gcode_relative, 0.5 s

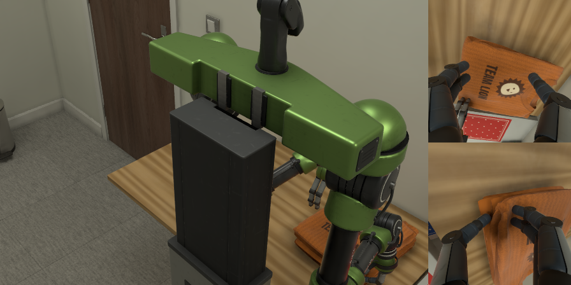R 352 -147 851, 0 44 -90, -1 90 44, 34, tips 0 -24 146, 12 28 147, -12 26 147. L 447 86 967, 0 1 -100, 99 14 0, 100, tips 0 59 146, 12 -58 147, -12 -58 146. Base. Camera -716 -625 2109, 56 60 -58, 73 -68 0

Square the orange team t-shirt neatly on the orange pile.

T1 G91 G1 X-0.1 Y-2.6 Z-0.2 A0.0 B0.0 C0.0 S28.8
T1 M100 (thumb) 0.0 0.1 0.0
T1 M100 (index) 0.0 -2.9 -0.1
T1 M100 (middle) 0.0 -0.4 -0.1
T2 G91 G1 X0.0 Y0.0 Z0.0 A0.0 B0.0 C0.0 S100.3
